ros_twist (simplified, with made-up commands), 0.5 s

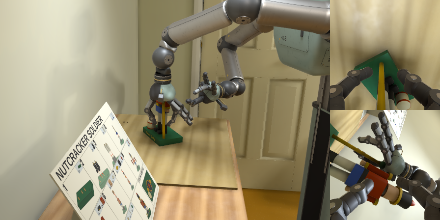R 457 -115 166, 83 55 8, -39 47 79, 33, tips 0 -26 145, 23 102 129, 0 24 147, -23 100 132. L 597 -37 103, 0 -2 -100, 93 -37 1, 36, tips 0 28 144, 23 -103 129, 0 -26 146, -23 -102 129. Base. Camera 907 1228 590, -23 -92 -32, -97 24 2

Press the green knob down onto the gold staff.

right_twist: {linear: {x: 0.001, y: 0.000, z: 0.000}, angular: {x: 0.00, y: 0.00, z: 0.00}}
right_gripper: {position: 0.033}
right_thumb: {thumb_x: 0.000, thumb_y: 0.000, thumb_z: 0.000}
right_index: {index_x: 0.000, index_y: 0.000, index_z: 0.000}
right_middle: {middle_x: 0.000, middle_y: 0.000, middle_z: 0.000}
right_ring: {ring_x: 0.000, ring_y: 0.000, ring_z: 0.000}
left_twist: {linear: {x: -0.005, y: 0.002, z: 0.011}, angular: {x: 0.00, y: 0.00, z: 0.00}}
left_gripper: {position: 0.036}
left_thumb: {thumb_x: 0.000, thumb_y: 0.000, thumb_z: 0.000}
left_index: {index_x: 0.000, index_y: 0.000, index_z: 0.000}
left_middle: {middle_x: 0.000, middle_y: 0.000, middle_z: 0.000}
left_ring: {ring_x: 0.000, ring_y: 0.000, ring_z: 0.000}
cmd_vel: {linear: {x: 0.000, y: 0.000}, angular: {z: 0.000}}
